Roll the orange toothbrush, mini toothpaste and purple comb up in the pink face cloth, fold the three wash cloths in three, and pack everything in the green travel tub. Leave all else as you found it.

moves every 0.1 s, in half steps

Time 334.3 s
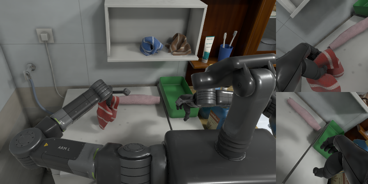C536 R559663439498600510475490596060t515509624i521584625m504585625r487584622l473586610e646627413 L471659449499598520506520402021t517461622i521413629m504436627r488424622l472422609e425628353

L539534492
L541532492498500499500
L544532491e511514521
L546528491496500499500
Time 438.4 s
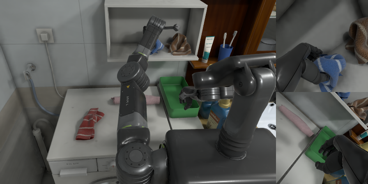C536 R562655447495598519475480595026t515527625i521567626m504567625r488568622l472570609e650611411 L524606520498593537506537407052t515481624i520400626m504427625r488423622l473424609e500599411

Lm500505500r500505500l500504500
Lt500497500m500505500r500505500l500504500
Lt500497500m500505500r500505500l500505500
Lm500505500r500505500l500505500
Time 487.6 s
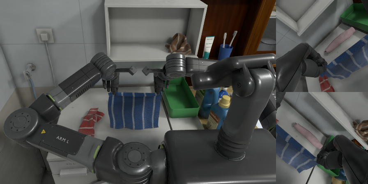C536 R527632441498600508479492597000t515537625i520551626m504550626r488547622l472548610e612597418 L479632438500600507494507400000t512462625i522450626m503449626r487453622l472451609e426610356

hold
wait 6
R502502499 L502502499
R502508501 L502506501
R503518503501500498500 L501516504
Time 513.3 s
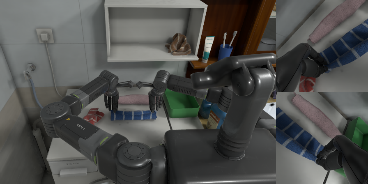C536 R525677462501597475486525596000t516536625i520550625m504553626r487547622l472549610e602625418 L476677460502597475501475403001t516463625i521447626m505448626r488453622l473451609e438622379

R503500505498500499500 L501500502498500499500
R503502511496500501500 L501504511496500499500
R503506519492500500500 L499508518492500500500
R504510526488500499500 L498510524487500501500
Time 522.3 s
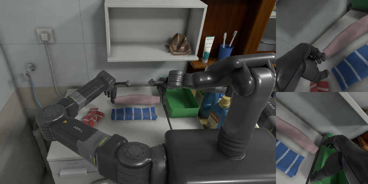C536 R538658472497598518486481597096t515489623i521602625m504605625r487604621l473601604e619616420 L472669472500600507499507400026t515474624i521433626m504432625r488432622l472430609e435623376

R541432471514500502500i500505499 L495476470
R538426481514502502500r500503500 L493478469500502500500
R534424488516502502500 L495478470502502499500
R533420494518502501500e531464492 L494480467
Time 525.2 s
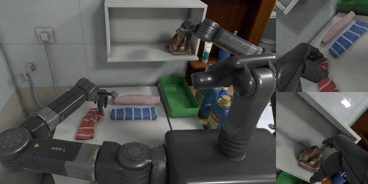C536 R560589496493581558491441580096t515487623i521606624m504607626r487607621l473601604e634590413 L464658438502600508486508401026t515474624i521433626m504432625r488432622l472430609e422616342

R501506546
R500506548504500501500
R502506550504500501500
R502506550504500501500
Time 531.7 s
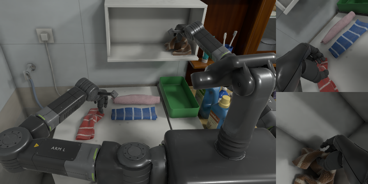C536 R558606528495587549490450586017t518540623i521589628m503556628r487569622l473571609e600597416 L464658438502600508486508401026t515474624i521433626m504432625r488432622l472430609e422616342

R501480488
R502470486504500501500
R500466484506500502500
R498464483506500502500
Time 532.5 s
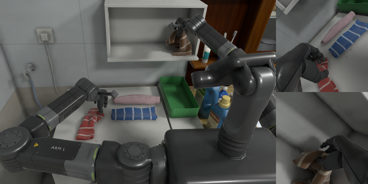C536 R557595524494584554490445583017t518540623i521589628m503556628r487569622l473571609e606592416 L464658438502600508486508401026t515474624i521433626m504432625r488432622l472430609e422616342

R503492495
hold
hold
hold
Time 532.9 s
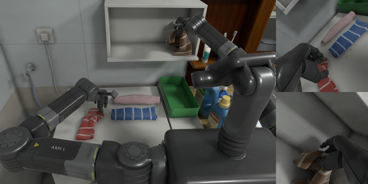C536 R557594524494584554491445583017t518540623i521589628m503556628r487569622l473571609e607592416 L464658438502600508486508401026t515474624i521433626m504432625r488432622l472430609e422616342

hold
hold
hold
hold
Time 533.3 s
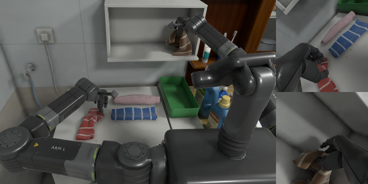C536 R557594524494584554491445583017t518540623i521589628m503556628r487569622l473571609e607592416 L464658438502600508486508401026t515474624i521433626m504432625r488432622l472430609e422616342

R502496494
R501496488
R501494482
R499492473
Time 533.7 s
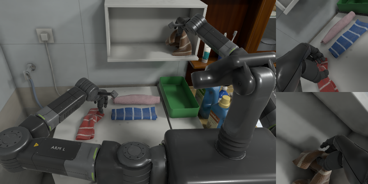C536 R557594522494584554490445583017t518540623i521589628m503556628r487569622l473571609e609592416 L464658438502600508486508401026t515474624i521433626m504432625r488432622l472430609e422616342

R497490462
R496490453498500499500
R493490447e530486497
R490488442496500501500
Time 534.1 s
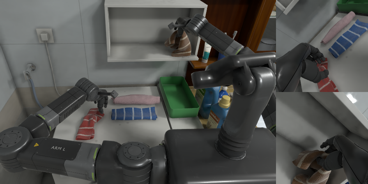C536 R555592513494584554490446583017t518540623i521589628m503556628r487569622l473571609e616591416 L464658438502600508486508401026t515474624i521433626m504432625r488432622l472430609e422616342

R489490437
R487490437496500501500
R487494437494500498500
R485496438492500500500
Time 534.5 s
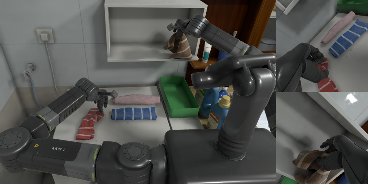C536 R552591500494586551490448585017t518540623i521589628m503556628r487569622l473571609e622589415 L464658438502600508486508401026t515474624i521433626m504432625r488432622l472430609e422616342

R485498438492500500500e508486494
R483500438494500500500e506484493
R485502438494500498500e503486495
R485502438492500498500e499488496
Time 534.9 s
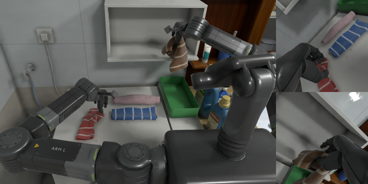C536 R548592487495588547490452587017t518540623i521589628m503556628r487569622l473571609e624586414 L464658438502600508486508401026t515474624i521433626m504432625r488432622l472430609e422617342

R485500438492500500500e499488496
R483502438492500500500
R485504438494500500500
R484510440494500498500
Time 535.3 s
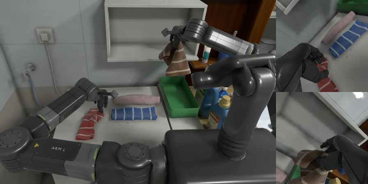C536 R545593474495590543490457590016t518541623i521589628m503556628r487569622l473571609e624584413 L464658438502600508486508401026t515474624i521433626m504432625r488432622l472430609e422616342

R487516445492500500500
R488524449490500499500
R489534454490500499500
R491540456490500499500e493504502
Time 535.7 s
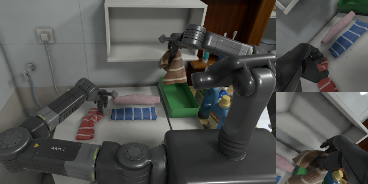C536 R542598464496592538490462592016t518541623i521589628m503556628r487569622l473571609e623585413 L464658438502600508486508401026t515474624i521433626m504432625r488432622l472430609e422616342

R492544459488500499500
R494544459488500499500
R492546459490500499500
R492544459490500499500
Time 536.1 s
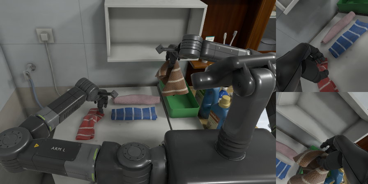C536 R540608455496595531490469595016t519541623i521589628m503556628r487569622l473571609e622587414 L464658438502600508486508401026t515474624i521433626m504432625r488432622l472430609e422616342

R492546459490500499500
R492546459490500499500
R492546461490500497500
R494548466488500497500e486512505
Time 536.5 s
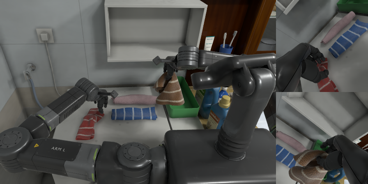C536 R538618446497597524489476597016t519541623i521589628m503556628r487569622l473571609e620591416 L464658438502600508486508401026t515474624i521433626m504432625r488432622l472430609e422616342

R493550469490500499500
R495552472492500500500
R497548479494500500500
R500542485494500500500
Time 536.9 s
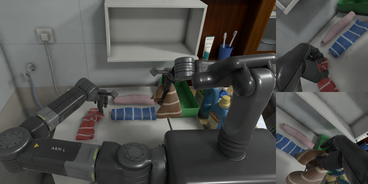C536 R536629441498598518489482598015t519542623i521589628m503556628r487569622l473571609e619596417 L464658438502600508486508401026t515474624i521433626m504432625r488432622l472430609e422616342

R501536488
R501528490496500499500
R500516494
R501508496
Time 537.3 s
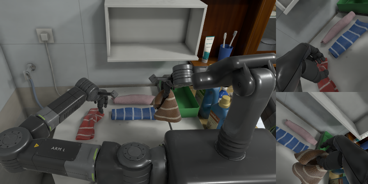C536 R536636439498599515489485598015t519542623i521589628m503556628r487569622l473571609e618599418 L464658438502600508486508401026t515474624i521433626m504432625r488432622l472430609e422616342

hold
R503500497
hold
R502498499
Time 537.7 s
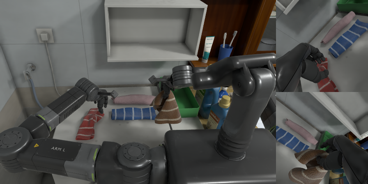C536 R536637439498599515489485598015t519542623i521589628m502556628r487569622l473571609e618600418 L464658438502600508486508401026t515474624i521433626m504432625r488432622l472430609e422616342

hold
hold
hold
hold
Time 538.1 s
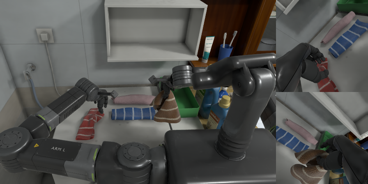C536 R536637439498599515489485598015t519542623i521589628m502556628r487569622l473571609e618600418 L464658438502600508486508401026t515474624i521433626m504432625r488432622l472430609e422616342

hold
hold
hold
hold
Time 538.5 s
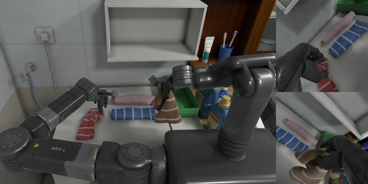C536 R536637439498599515489485598015t519542623i521589628m502556628r487569622l473571609e618600418 L464658438502600508486508401026t515474624i521433626m504432625r488432622l472430609e422616342

hold
hold
hold
hold
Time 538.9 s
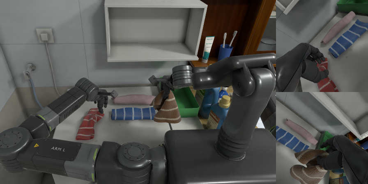C536 R536637439498599515489485598015t519542623i521589628m502556628r487569622l473571609e618600418 L464658438502600508486508401026t515474624i521433626m504432625r488432622l472430609e422616342

hold
hold
hold
hold
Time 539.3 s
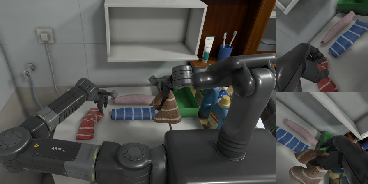C536 R536637439498599515489485598015t519542623i521589628m502556628r487569622l473571609e618600418 L464658438502600508486508401026t515474624i521433626m504432625r488432622l472430609e422616342

hold
hold
hold
hold
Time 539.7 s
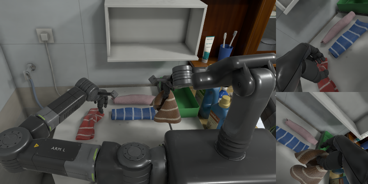C536 R536637439498599515489485598015t519542623i521589628m502556628r487569622l473571609e618600418 L464658438502600508486508401026t515474624i521433626m504432625r488432622l472430609e422616342

hold
hold
hold
hold
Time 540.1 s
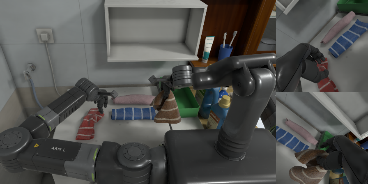C536 R536637439498599515489485598015t519542623i521589628m502556628r487569622l473571609e618600418 L464658438502600508486508401026t515474624i521433626m504432625r488432622l472430609e422616342

hold
hold
hold
hold
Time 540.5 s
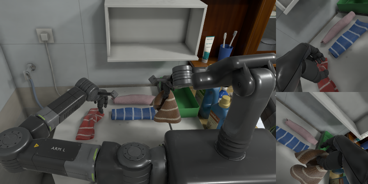C536 R536637439498599515489485598015t519542623i521589628m502556628r487569622l473571609e618600418 L464658438502600508486508401026t515474624i521433626m504432625r488432622l472430609e422616342

hold
R502504499
R501510498
R501522498 L500496500500502500500
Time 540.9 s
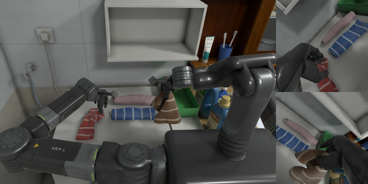C536 R536638439499599515489485598015t519542623i521589628m502556628r487569622l473571609e618601418 L464658438502600508486508401026t515474624i521433626m504432625r488432622l472430609e422616342

R499532498 L498496499500504500500
R497542497e495514503 L496494499500504500500
R495548497 L496494499500504500500
R488550497 L496494501500506500500
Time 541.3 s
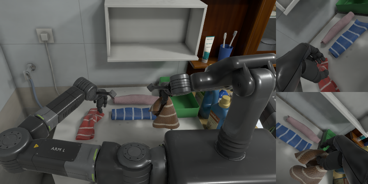C536 R535647439499599515489485598015t519542623i521589628m502556628r487569622l473571609e617604419 L463657439502600507483508402026t515474624i521433626m504432625r488432622l472430609e422617342

R482548497 L496496501500506500500
R474544495 L494496500502504501500
R470542496498500501500 L494496498500504500500
R466542495 L496496499499506502500
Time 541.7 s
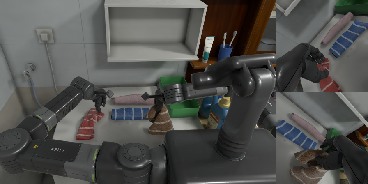C536 R529657438498599514489486598015t519542623i521589628m502556628r487569622l473571609e612610419 L462657439502600508480508402026t515474624i521433626m504432625r488432622l472430609e422616341

R466540495 L496494501499506502500
R466538495498500499500 L496494501500504500500
R464538495 L496494501500504500500
R462536494 L496496499500506500500
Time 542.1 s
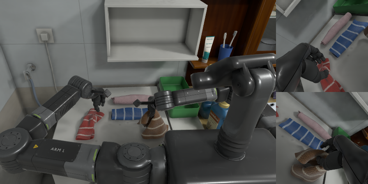C536 R521666437499599513489487599015t519542623i521589628m502556628r487569622l473571609e604616419 L460656439502600507476508403026t515474624i521433626m504432625r488432622l472430609e422616341

R460534494498500501500e459544491 L496496499
R460534494 L496496501500504500500
R460534494 L496494501500506500500
R458532495498500499500e454534486 L496494501502506501500
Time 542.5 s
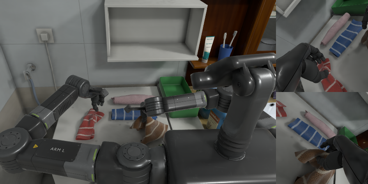C536 R513673436499599511489489599015t519542622i521589628m502556628r487569622l473571609e595623417 L459656440502600507472507404026t515474624i521433626m504432625r488432622l472430609e422616341

R456532495e453544482 L496494499502504501500
R456530495498500501500 L496496499500504500500
R458526495 L496494501500506500500
R464524497498500499500 L498496501
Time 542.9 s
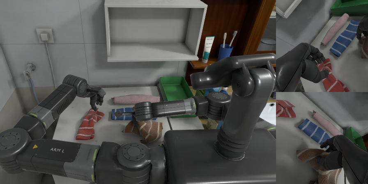C536 R503680436499600509489491599015t519542622i521589628m502556628r487569622l473571609e586630413 L458656440503600507469508405026t515474624i521433626m504432625r488432622l472430609e422616341

R468518496 L498496499500504500500
R478512496
R488506497499502502500t498514494e484514490 L501496498
R496502499e492516492
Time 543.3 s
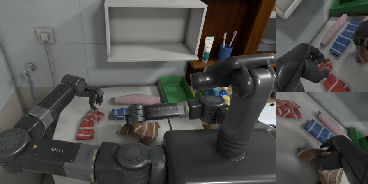C536 R497684435499600508489492599015t519542622i521589628m502556628r487569622l473571609e581633410 L457655440503600507467508406026t515474624i521433626m504432625r488432622l472430609e422616341

Re495506497
hold
hold
hold
Rm502487495r500501500l500501500
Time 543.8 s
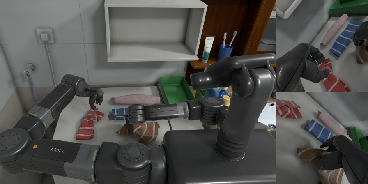C536 R497684435499600508489492599015t520542622i521589628m502556628r487569622l473571609e581633410 L457655440503600507467508406026t515474624i521433626m504432625r488432622l472430609e422616341

Rt497501499i500501499m501499498r500506500l500506501
Rt496478503i500502498m501515499r500516500l500512501
Rt495461502i500503497m501534499r501516501l500520498
Rt495459501m502530498r500517499l500514498
